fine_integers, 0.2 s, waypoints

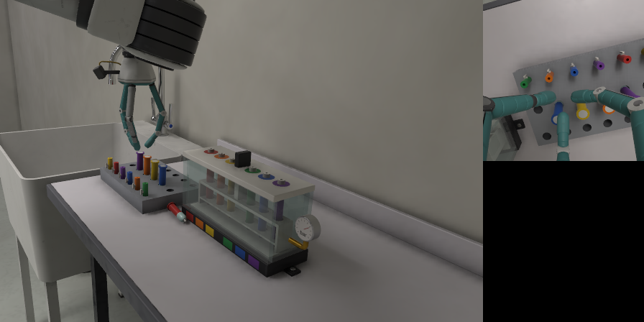R 505 -143 142, 1 -1 -100, 86 51 1, 22, tips 0 -17 199, 15 8 199, -15 8 199. Base. Camera -109 -895 411, 77 56 -30, 60 -80 5
50480,-14295,14195,15398,27184,-45,2164,0,-1735,19934,1501,846,19928,-1501,815,19918,0,0,0

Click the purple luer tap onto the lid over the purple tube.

50492,-7402,9073,13033,28533,-27,2173,0,-1730,19916,1460,876,19935,-1536,823,19928,5,14,2
